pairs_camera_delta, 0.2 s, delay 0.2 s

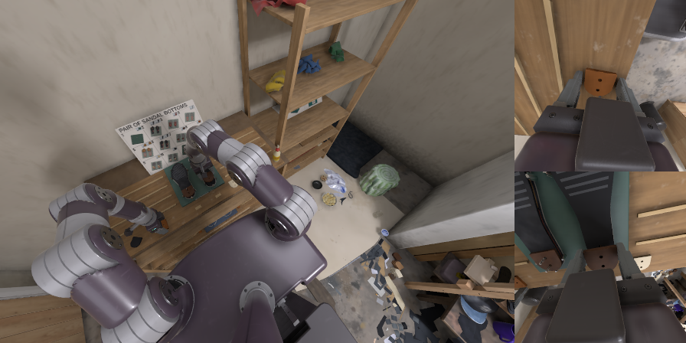R -278 15 942, 0 50 86, 82 -49 29, 59. L -476 270 861, -1 51 86, 54 73 -42, 64. Base. Camera 910, 1 -51 -86

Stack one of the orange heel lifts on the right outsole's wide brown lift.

R: position x=+0 y=+13 z=+21 rotation rx=+0.1 ry=+0.0 rz=+0.0 grip=-10 | L: position x=+0 y=+0 z=+1 rotation rx=+0.0 ry=-0.1 rz=+0.0 grip=-21
